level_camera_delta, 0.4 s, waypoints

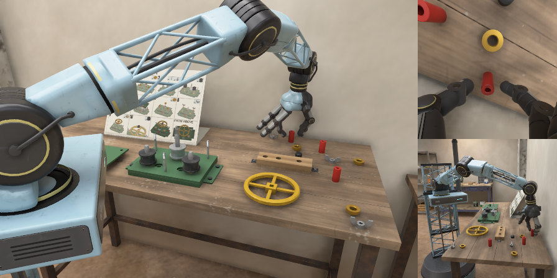R 324 464 1119, 0 99 10, -100 1 -9, 44, tips 0 -35 176, 30 125 157, 0 32 178, -30 124 157. Base. Camera 510, 0 40 92, 100 1 0

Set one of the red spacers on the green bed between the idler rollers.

R500500500500500500482t500511498i500498502m500483496r500498502 B500500500
